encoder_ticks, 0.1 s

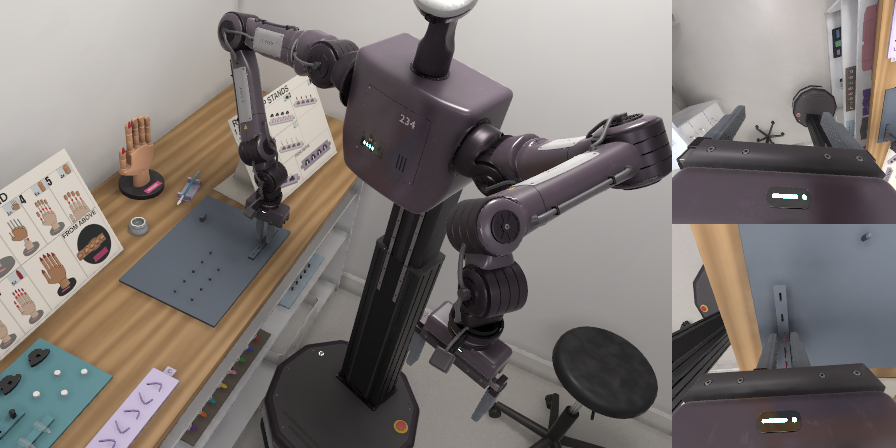R joints 11 83 -83 123 -23 -38 -96, 149 -305 879, 0 0 -100, 34 -94 0, 18. L joints -21 138 18 91 -77 43 114, 472 412 1324, 0 0 -100, 0 -100 0, 110. Torso joints 920. Base. Camera 1032 569 2064, -60 -44 -66, -69 71 15
2176,2990,1100,3451,1789,1612,953,18,1804,3613,2257,3088,1175,2538,3343,110,920,0,0,2048

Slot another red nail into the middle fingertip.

2176,2990,1100,3452,1789,1612,953,0,1804,3613,2257,3088,1175,2538,3343,110,920,0,0,2048
